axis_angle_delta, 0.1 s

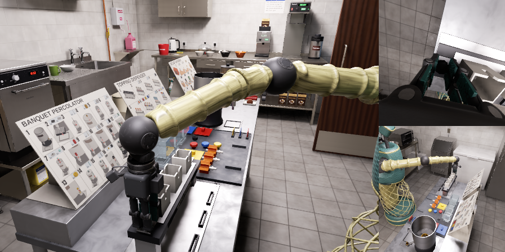R 858 343 148, 0 0 -100, -10 -99 0, 25. Base. Camera 642 829 614, 19 -91 -38, -98 -21 0

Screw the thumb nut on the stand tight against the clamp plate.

position: -0.1 0.0 0.1; rotation: 0.00 0.00 -1.00 27.0; gripper: 1.6
base: 0.0 0.0 0.0
